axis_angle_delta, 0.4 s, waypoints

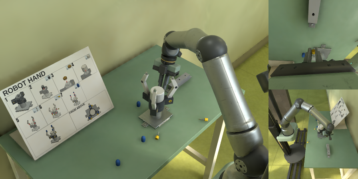R 559 -155 77, -6 30 -95, -98 -20 0, 12. Base. Camera -166 775 1073, 53 -54 -65, -72 -70 0

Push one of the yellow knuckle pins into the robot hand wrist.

position: -0.3 3.1 2.4; rotation: -0.02 -0.01 -1.00 11.4; gripper: 0.0
base: 0.0 0.0 0.0
